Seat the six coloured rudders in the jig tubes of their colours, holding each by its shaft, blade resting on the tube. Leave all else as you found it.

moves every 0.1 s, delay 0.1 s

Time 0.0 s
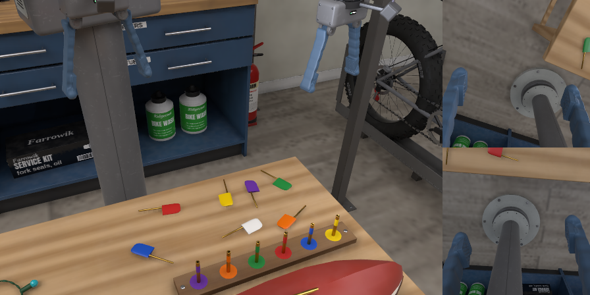C536 R455578407500600500418500442124e379515371 L562592437500600500418500442124e566544519

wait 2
R500501502501500500500
R501502504502501499500
R502503507504502498500e497503499
R503504510505502497500e496504499
R503505514507503497500e494505499
R504506519509504496500e493507499
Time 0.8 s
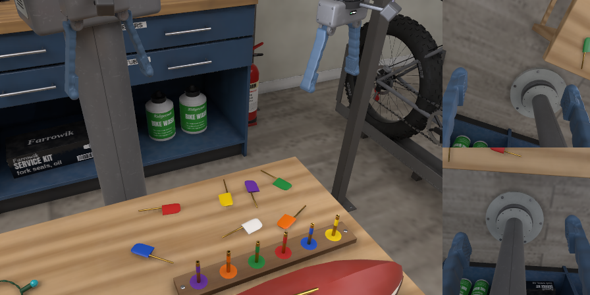C536 R455579409502600503418503444124e379516371 L562592437500600500418500442124e566544519

R505506523512505495500e491509499
R506506527514506494500e490511499
R507505530516508494500e488512499
R508503534519510494500e487513499
R509500537521511493500e486515499
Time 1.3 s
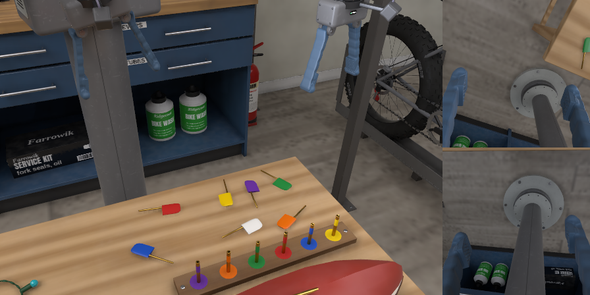C536 R458581418509598519414518452124e376520371 L562592437500600500418500442124e566544519

R510497540524513493500e484516499
R512492542526515494500e483517500
R513487543529518495500e482518500
R515481543531520495500e480518501
R516476541534522496500e478519502
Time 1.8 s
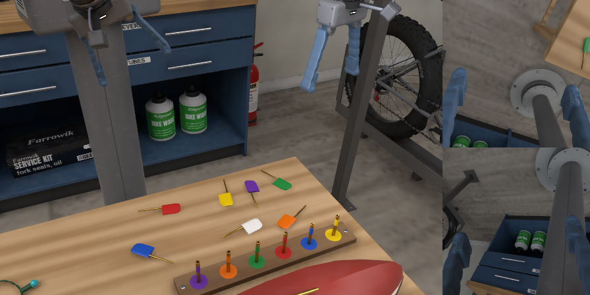C536 R462580435524585547410537478124e370526370 L562592437500600500418500442124e566544519

R518470536537524497500e477520503
R520464530539527499500e476520504
R522460522541529501500e475520505
R523457513544530503500e475520505
R526455502546532505500e476520506
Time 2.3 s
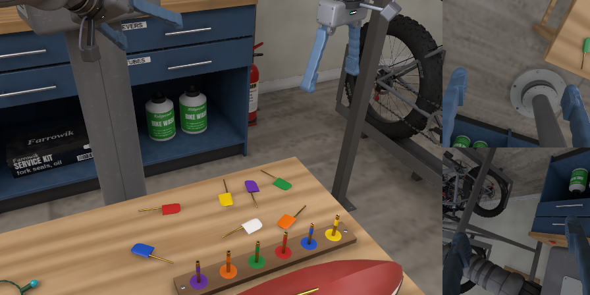C536 R470567449548554570413538531124e362533371 L562592437500600500418500442124e566544519

R529456489548533507500e479519506
R535460476550534509500e485518505
R541468462552535511500e492516504
R545479448552536514500
R547494437552537516500
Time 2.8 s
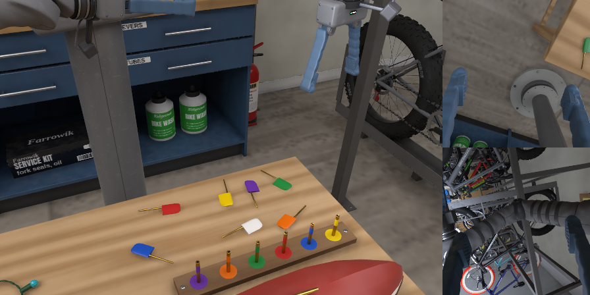C536 R483550445577513562438490578124e355539373 L562592437500600500418500442124e566544519

R545510428551538518500
R539528423550539520500
R530546421548540522500e512513499
R518562423545541524500e513513500
R505577427543541527500
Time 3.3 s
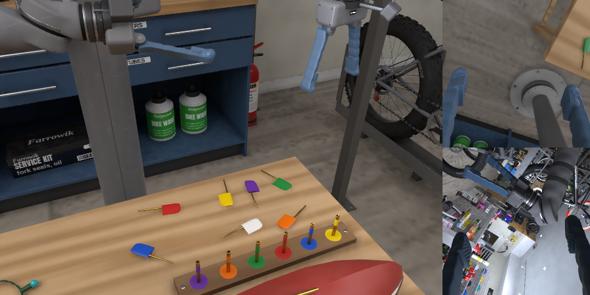C536 R499552419597504524486429569124e358544373 L562592437500600500418500442124e566544519

R492587434539541528500
R479594444536541530500
R468593454532540530500
R461586464529538529500
R459572471527536527500
